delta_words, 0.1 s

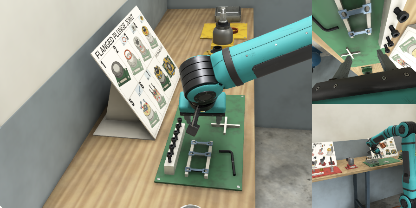R 86 553 826, 8 83 55, -99 0 15, 69. Camera 1427, -4 51 86, 100 8 0

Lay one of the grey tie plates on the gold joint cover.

R left 8 down 10 near 30 tipnear 1 cw 4
